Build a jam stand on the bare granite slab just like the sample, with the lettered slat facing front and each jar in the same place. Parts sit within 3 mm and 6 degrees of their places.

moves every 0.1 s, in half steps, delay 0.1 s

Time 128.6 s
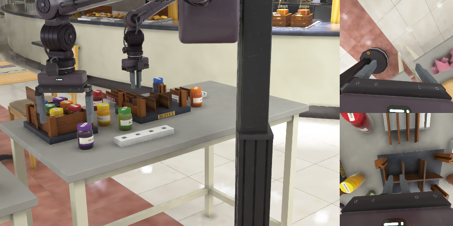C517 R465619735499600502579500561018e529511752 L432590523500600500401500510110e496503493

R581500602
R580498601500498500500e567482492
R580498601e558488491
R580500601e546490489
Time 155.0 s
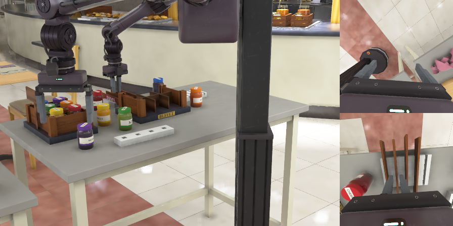C517 R433634772501600500579500561018e489527738 L431590523500600500401500510110e496503493

hold
hold
R502498499
hold
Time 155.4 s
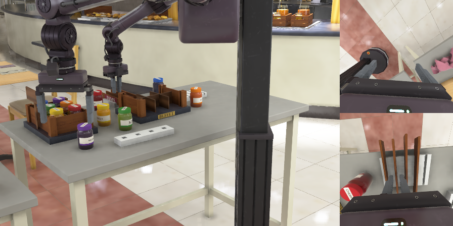C517 R434635772500600500579500561018e489527738 L432590523500600500401500510110e496503493

R503504498
R503516498500502500500
R503524498
R505526497
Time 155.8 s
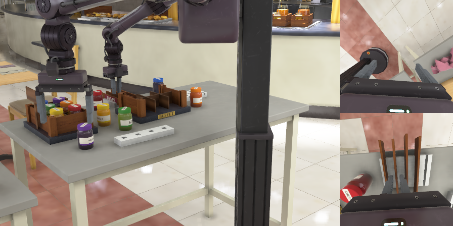C517 R434638772501600499580500560018e487530736 L432590523500600500401500510110e496503493

R502520496501500502482
R503510498
R503502498
hold
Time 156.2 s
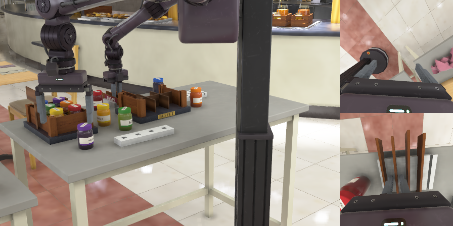C517 R434641772500600500580500560014e486532735 L432590523500600500401500510110e496503493

hold
hold
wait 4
R503496498
hold
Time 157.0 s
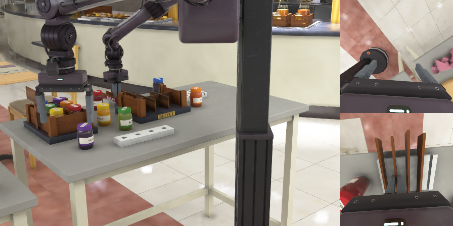C517 R434641771500600500580500560005e486532735 L432590523500600500401500510110e496503493

hold
hold
R503488498
R503472498
R504440499
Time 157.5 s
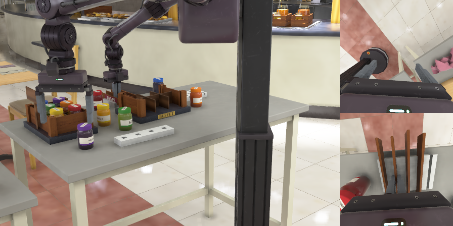C517 R434640771500600500580500560005e488530737 L432590523500600500401500510110e496503493

R503412498
R507402496499504498500
R513410491499514498500
R526440478500534500500
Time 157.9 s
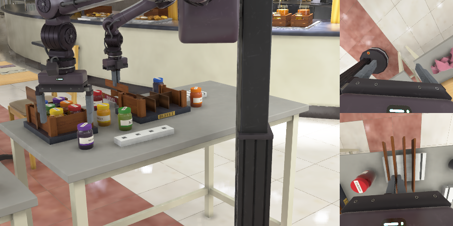C517 R435619771500600500583500556005e497519745 L432590523500600500401500510110e496503493

R544470464500556500500e557478525
R557488456500574500500
R564496451498584501500
R567500449497586499500
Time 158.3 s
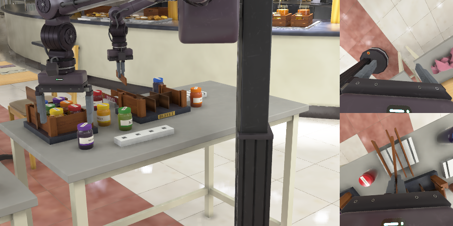C517 R446615762500600501600500507005e513515750 L432590523500600500401500510110e496503493

R565500450497588499500
R564500449500588500500
R563498450500586500500
R557498456499576498500
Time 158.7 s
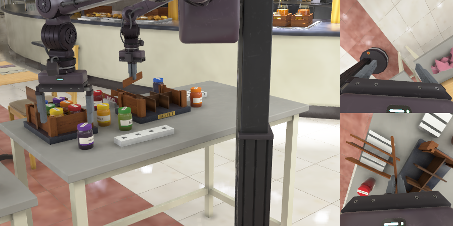C517 R458615752500600501587501451005e526511752 L432590523500600500401500510110e496503493

R545500463497562499500
R528506477498538501500
R513512491500518500500
R506508498
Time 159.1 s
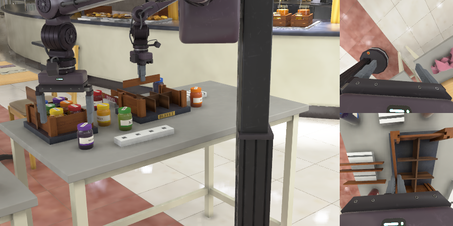C517 R467616746500600500561500421005e530510752 L432590523500600500401500510110e496503493

hold
hold
hold
R502508499
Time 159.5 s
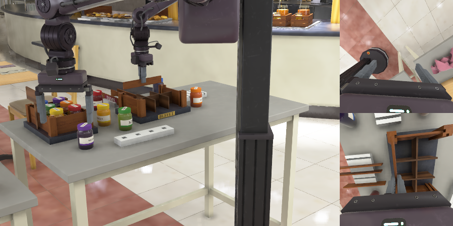C517 R467617746500600500560500420005e531510752 L432590523500600500401500510110e496503493

R500518500
R501516502
R501510502
R502506499
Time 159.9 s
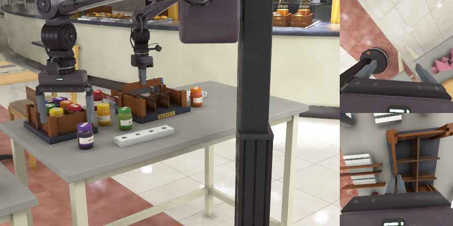C517 R467620746500600500560500420005e529511752 L432590523500600500401500510110e496503493

R502504499
hold
hold
R502500499
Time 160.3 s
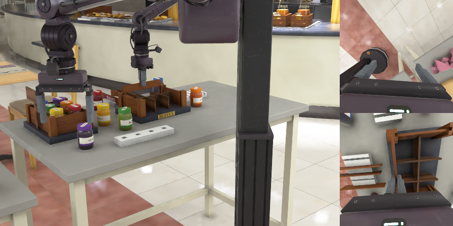C517 R467621746500600500560500420005e529511752 L432590523500600500401500510110e496503493

hold
hold
hold
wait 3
R501510502
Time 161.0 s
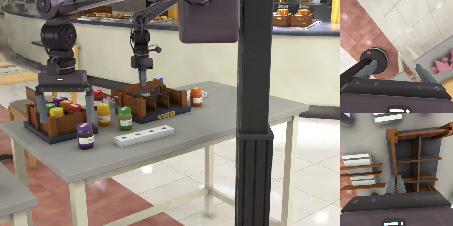C517 R466622746500600500560500420005e528511752 L432590523500600500401500510110e496503493

R503522501
R502534499
R502542499
R503546501
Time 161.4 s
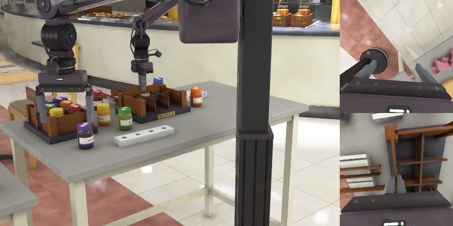C517 R466630746500600500561500420005e525514752 L432590523500600500401500510110e496503493

R503544501
R502534499
R502524499
R502516499
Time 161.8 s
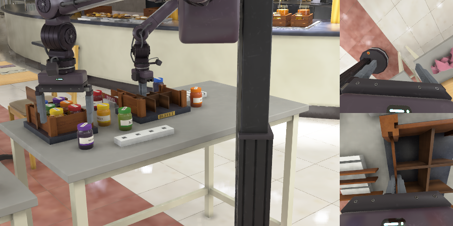C517 R466637746500600500560500420005e521517751 L432590523500600500401500510110e496503493

R503508501500500500513
R503504501
hold
R502500499
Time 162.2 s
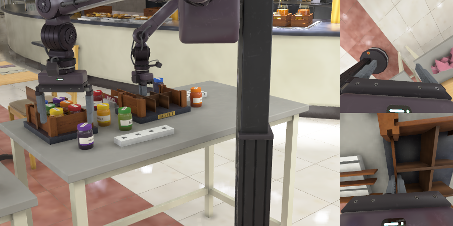C517 R467638746500600500561500420005e521518751 L432590523500600500401500510110e496503493

hold
hold
hold
hold
R502484499
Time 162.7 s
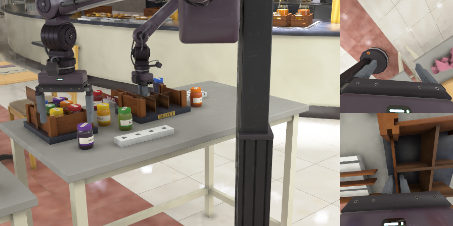C517 R467639746500600500560500420018e521518751 L432590523500600500401500510110e496503493

R502468499
R501456502500496500500
R497454507500490500500
R484472520500472500500
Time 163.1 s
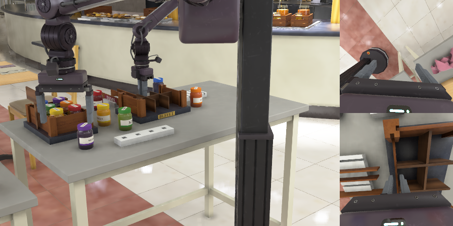C517 R466630747500600500563500423018e524514752 L432590523500600500401500510110e496503493

R469490537500448500500e473504499
R457498552500428500500e455508496
R447500561500416500500e450514492
R448500563500412500500e447516489
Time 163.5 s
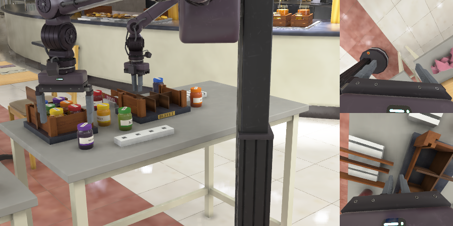C517 R457629757500600500593500464018e517516751 L432590523500600500401500510110e496503493

R449498562501412502500
R449498562501410502500
R449500562500412500500
R455504556501422502500
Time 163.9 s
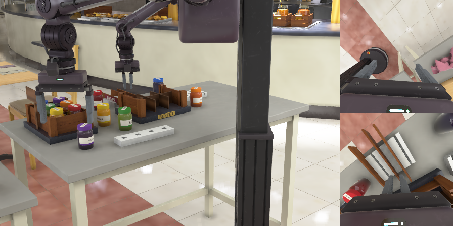C517 R445629771500600499595500530018e502520747 L432590523500600500401500510110e496503493

R463512546503434501500
R478518529503458501500
R490520511501482502500
R502514503
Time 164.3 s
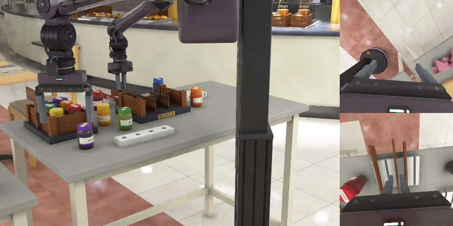C517 R439633778500600499580500560018e491525740 L431590523500600500401500510110e496503493

hold
hold
hold
R502512499
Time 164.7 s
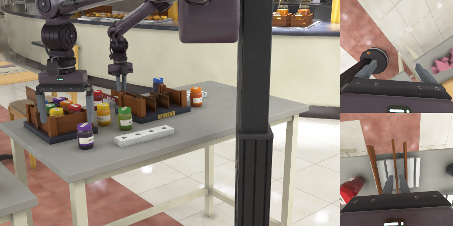C517 R439634778500600500580500560018e491525740 L432590523500600500401500510110e496503493

R503524498
R504528495
R505524497500500500482
R505516497
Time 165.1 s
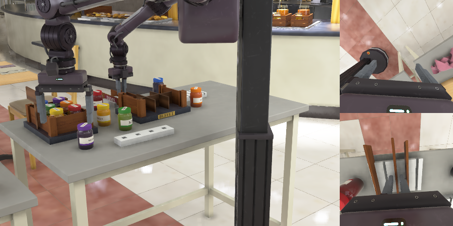C517 R439641778500600500580500560018e488530737 L432590523500600500401500510110e496503493

hold
R503500498
hold
hold
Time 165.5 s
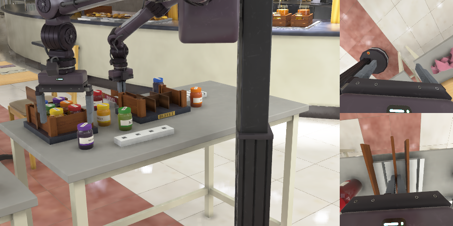C517 R439641778500600500580500560005e488531736 L432590523500600500401500510110e496503493

hold
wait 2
R502488499
R502474499
R503442498
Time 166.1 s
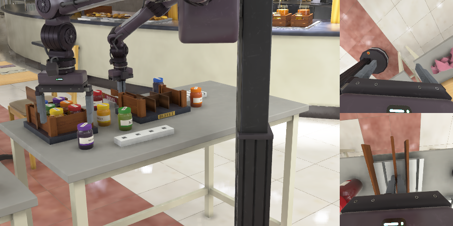C517 R439639778500600500580500560005e489529738 L432590523500600500401500510110e496503493

R505412497
R508402495500504500500
R511410488499512498500
R523438473499534498500
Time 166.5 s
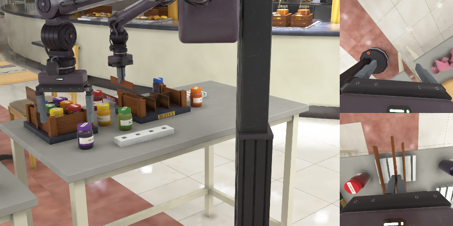C517 R440619777500600500582500557005e499516746 L432590523500600500401500510110e496503493

R534470457500558500500e555478522
R546488446500574500500
R553496439497582499500
R557498437497586499500
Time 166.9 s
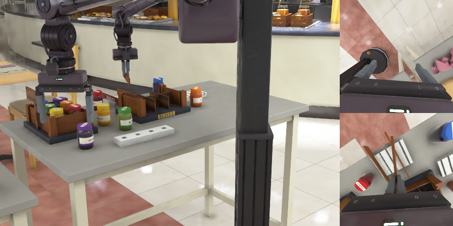C517 R449615766500600500600500507005e514513750 L432590523500600500401500510110e496503493

R556498435500588500500
R554500436500588500500
R552500437499586498500
R547498443497576499500
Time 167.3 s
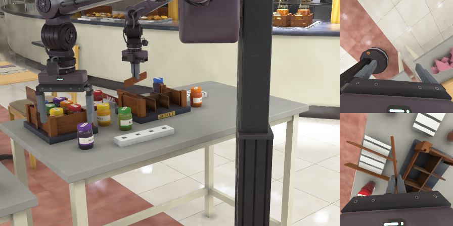C517 R461615752500600500583500444005e526511752 L432590523500600500401500510110e496503493

R540500455498562501500
R525506472500538500500
R511512488500516500500
R505508497499506498500
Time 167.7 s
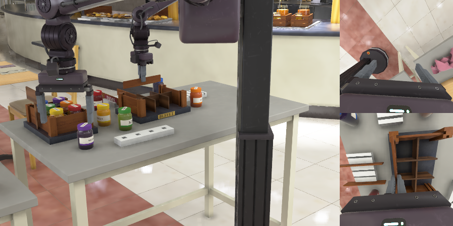C517 R467617746500600500561500421005e530510752 L432590523500600500401500510110e496503493

hold
hold
hold
R502506499501500502500
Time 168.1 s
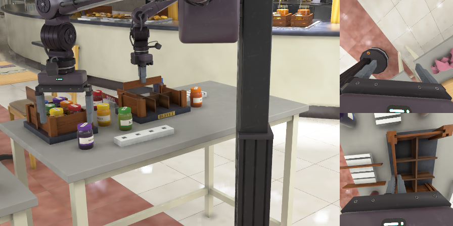C517 R467617746501600500560499420005e530510752 L432590523500600500401500510110e496503493

R501512502
R501512502
R500508500
R502506499
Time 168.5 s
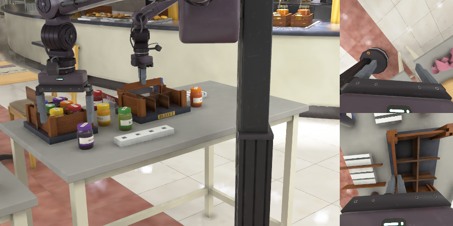C517 R466620746500600500560500420005e529510752 L432590523500600500401500510110e496503493

R503504501
hold
R502500499
hold
hold
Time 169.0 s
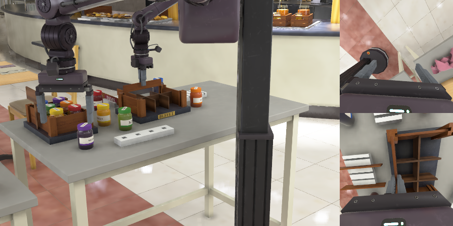C517 R466621746500600500560500420005e528511752 L432590523500600500401500510110e496503493

R502514499
R502528499
R502534499
R503532498
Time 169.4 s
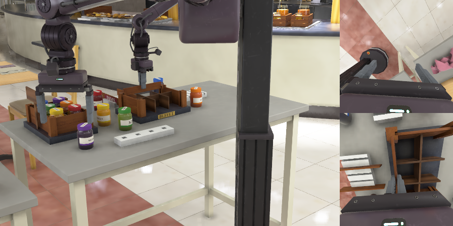C517 R467627746501600500560500420005e526512752 L432590523500600500401500510110e496503493

R503522501
R502510499500498500513
R502504499
hold
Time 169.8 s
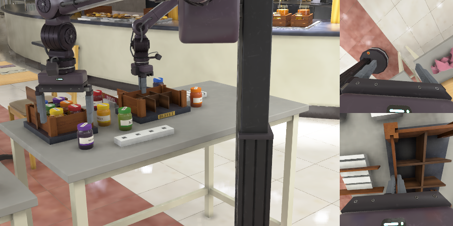C517 R466630746501600500561500421005e524513752 L432590523500600500401500510110e496503493

hold
hold
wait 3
R503484501
R503468501
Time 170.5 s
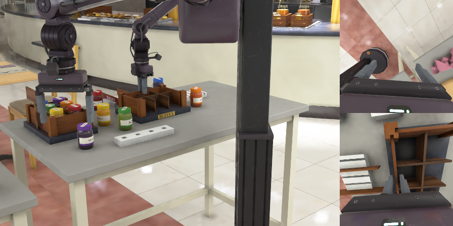C517 R467629746501600500561500421018e525513752 L432590523500600500401500510110e496503493

R501460502501498502500
R499460506500492500500
R490476521500472500500
R477494539500448500500
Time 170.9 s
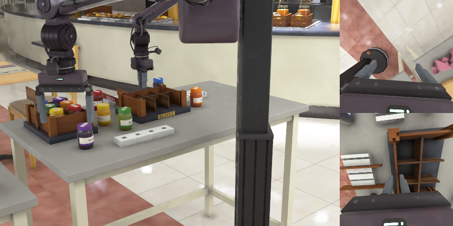C517 R466621747500600500566500424018e528511752 L432590523500600500401500510110e496503493

R469508556500428500500
R464516566500416500500e451510498
R462524570500412500500
R460526571501410502500
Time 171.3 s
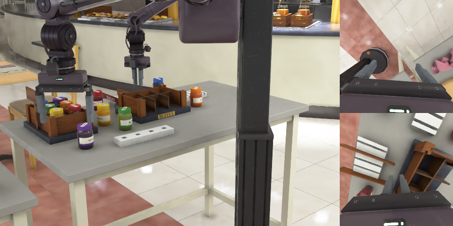C517 R458624760500600500596500472018e518513751 L431590523500600500401500510110e496502493

R468532568500410500500
R464530566501412502500
R467528560501420502500
R475526550501434502500
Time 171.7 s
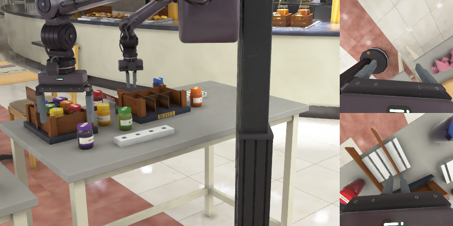C517 R449632777500600499590500544018e503519747 L432590523500600500401500510110e496502493

R486516530503460501500
R494506513503482501500
hold
hold
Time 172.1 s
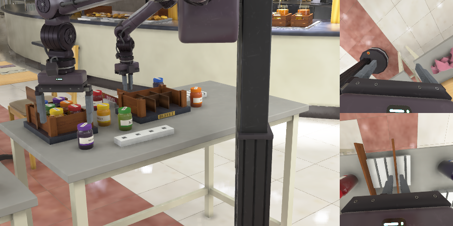C517 R446634781500600500579500561018e497522744 L432590523500600500401500510110e496502493

hold
hold
R502514499
R501526497
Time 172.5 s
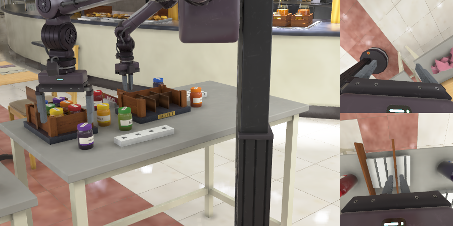C517 R446634781500600500580500561018e496523743 L432590523500600500401500510110e496502493

R502528496
R503524498500500500482
R503516498
R503506498
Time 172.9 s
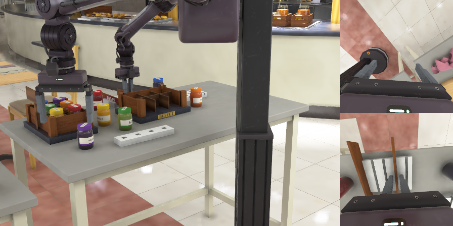C517 R446641781500600500579500561018e494527741 L432590523500600500401500510110e496502493

hold
hold
hold
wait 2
R502484499
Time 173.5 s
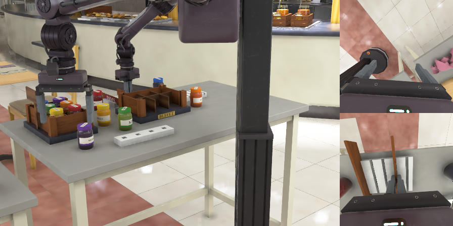C517 R447641781500600500580500561005e494528741 L432590523500600500401500510110e496502493

R502466499e505472511
R502430499
R505400497500502500500
R513398484500510500500
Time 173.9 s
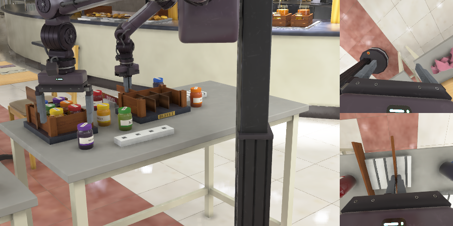C517 R446631781500600500580500560005e500517746 L431590523500600500401500510110e496502493

R524416468499520498500
R544450436499542498500
R560480406498564501500
R572494391498576501500
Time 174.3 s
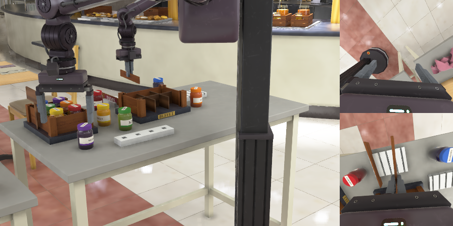C517 R453616771500600500592500539005e519511751 L432590523500600500401500510110e496502493

R578498385497580499500
R577500380499580498500
R577500380499580498500
R577500383500580500500e551496493
